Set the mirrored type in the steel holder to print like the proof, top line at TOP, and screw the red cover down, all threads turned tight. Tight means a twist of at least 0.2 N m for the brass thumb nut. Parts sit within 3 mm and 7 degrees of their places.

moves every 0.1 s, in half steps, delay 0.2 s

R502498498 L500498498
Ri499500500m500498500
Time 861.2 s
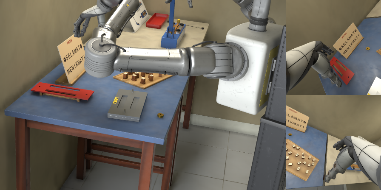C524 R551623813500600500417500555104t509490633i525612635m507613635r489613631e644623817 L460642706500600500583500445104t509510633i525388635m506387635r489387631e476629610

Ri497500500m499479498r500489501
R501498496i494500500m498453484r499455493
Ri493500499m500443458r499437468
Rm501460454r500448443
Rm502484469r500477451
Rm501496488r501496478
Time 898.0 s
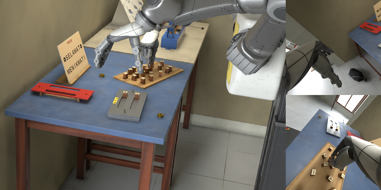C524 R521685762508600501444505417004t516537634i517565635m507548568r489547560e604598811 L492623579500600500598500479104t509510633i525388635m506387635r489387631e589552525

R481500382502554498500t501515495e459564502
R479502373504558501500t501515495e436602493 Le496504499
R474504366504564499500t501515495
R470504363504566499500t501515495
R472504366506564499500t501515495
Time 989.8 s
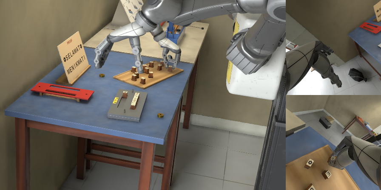C524 R549698797500600500599500483003t516536634i517564635m507547578r489543569e591601809 L492623579500600500598500480104t509510633i525388635m506387635r489387631e589552525

R502452498t501517494m500500497r500500497
R496456487t501517494m500500497r500500497
R484472468t501517494m500500497r500501497
R471486443502500502500t501517494m500500497r500501497e465496491
R457490418501500504500t501517494m500500497r500501497
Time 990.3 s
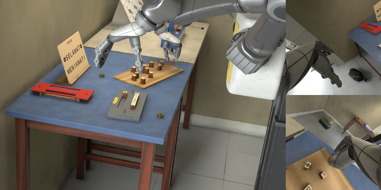C524 R548688795500600500599500483003t516537634i517564635m507547573r489543565e592597809 L492623579500600500598500480104t509510633i525388635m506387635r489387631e589552525

R447488398501500504500t501517494m500500497r500501498
R440486384499498504500t501516494m500501497
R437488377499498504500t501516494r500502499
R435492375499498506500t501517494m500501499
R436494373501498506500t501517495e403512454
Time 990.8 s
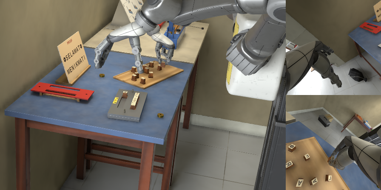C524 R535686771497600501599503484003t516537634i518564635m507548568r489545561e575599804 L492623579500600500598500480104t509510633i525388635m506387635r489387631e589552525

R436496373499498506500t501517495
R435498375499498506500t501517495
R433500374499500506500t501517494
R435502375499500506500t501517494
R435506375499498506500t501517494
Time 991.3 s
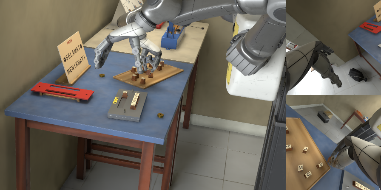C524 R517685738492600502599508486004t516537634i518564635m507548568r489547561e549604788 L492623579500600500598500480104t509510633i525388635m506387635r489387631e590552525

R437508379498498508500t501517494
R441508388500498508500t501517494e426514410
R451508407t501517494e441510417
R465508432t501517494
R478506459499500504500t501517494
